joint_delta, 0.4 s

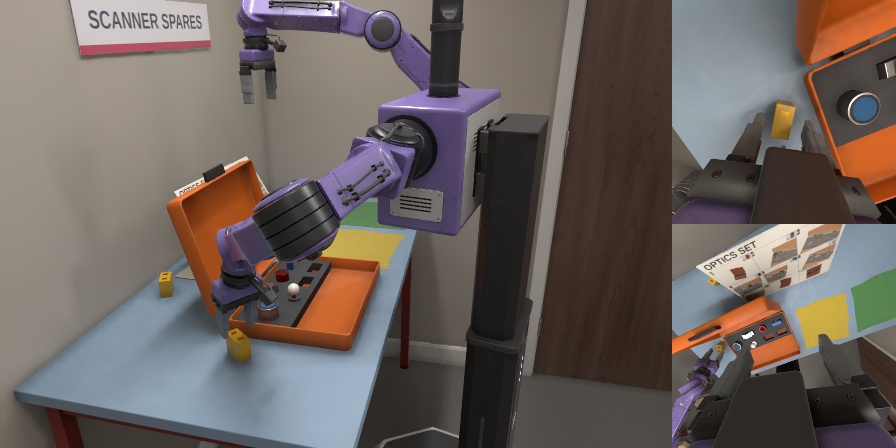R joints 141 -8 21 48 31 -115 59, 582 -83 1296, 0 0 -100, 0 -100 0, 94. L joints 106 93 42 128 -101 -62 39, 374 346 878, 22 -8 -97, -36 -93 0, 54. Torso joints 832. Base. Camera -248 1038 1453, 44 -82 -36, -88 -47 -2

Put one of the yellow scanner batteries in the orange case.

R501500500501500500500500 L470448463459439591509500 B500500500
